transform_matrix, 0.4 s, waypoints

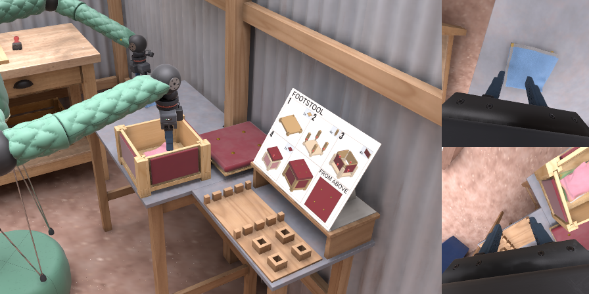R 552 -721 302, -1 0 -100, 35 94 -1, 59. L 806 184 69, 1 -5 -100, 23 -97 5, 44. Base. Camera 43 -1941 1103, 42 74 -53, 87 -49 1
right matrix: -0.937 0.350 -0.011 0.552 0.350 0.937 -0.004 -0.721 0.009 -0.008 -1.000 0.302; gripper: 0.059
left matrix: 0.973 0.229 0.009 0.806 0.229 -0.972 -0.046 0.184 -0.001 0.047 -0.999 0.069; gripper: 0.044
base: 0.000 0.000 0.000

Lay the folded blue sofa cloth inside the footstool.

right matrix: -0.937 0.350 -0.011 0.552 0.350 0.937 -0.004 -0.721 0.009 -0.007 -1.000 0.302
left matrix: 0.977 0.215 0.008 0.806 0.215 -0.976 -0.040 0.191 -0.001 0.041 -0.999 0.011
